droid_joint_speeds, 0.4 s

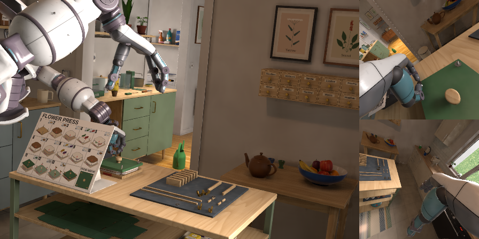R joints 96 105 -40 124 -79 88 -157, 393 -514 532, 1 -1 -100, 100 0 1, 119, tips 21 -14 152, 30 130 154, 6 130 155. L joints 110 78 -121 124 36 -73 104, 561 448 63, 0 1 -100, -75 -66 -1, 2, tips 23 -40 134, 27 -71 136, 9 -55 84. Torso joints 532. Base. Camera 69 -1783 687, 34 92 -18, 94 -33 8

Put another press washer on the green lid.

[0.00, 0.00, 0.00, 0.00, 0.00, 0.00, 0.00, 0.00, 0.000, 0.000, 0.000, 0.000, 0.000, 0.000, 0.000, 0.000, 0.000, -0.02, -0.01, -0.01, -0.01, -0.01, 0.01, 0.02, 1.00, 0.000, 0.000, 0.000, 0.000, 0.000, 0.000, 0.000, 0.000, 0.000, 0.000, 0.000, 0.000, 0.000]
